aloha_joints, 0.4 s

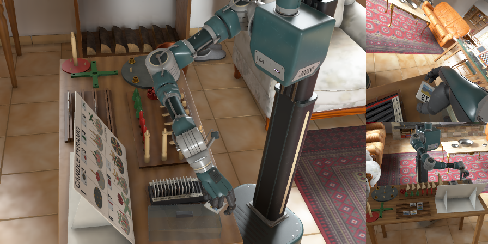R joints 68 8 -92 80 92 -52 -42, 437 196 63, 1 -1 -100, -28 96 -1, 64, tips 15 7 125, 24 86 126, 6 86 126, -10 40 66, -22 40 59. Torso joints 707. Base. Camera 1134 878 1155, -48 -61 -63, -81 59 5
[1.180, 0.146, -1.613, 1.405, 1.611, -0.902, -0.737, 0.66, 0.015, 0.007, 0.125, 0.024, 0.086, 0.126, 0.006, 0.086, 0.126, -0.010, 0.040, 0.066, -0.022, 0.040, 0.059, 0.707, 0.000, 0.000, 0.000]

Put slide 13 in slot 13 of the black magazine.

[1.180, 0.147, -1.613, 1.405, 1.611, -0.902, -0.736, 0.57, 0.015, 0.010, 0.125, 0.024, 0.080, 0.126, 0.006, 0.080, 0.126, -0.010, 0.040, 0.066, -0.021, 0.040, 0.059, 0.707, 0.000, 0.000, 0.000]
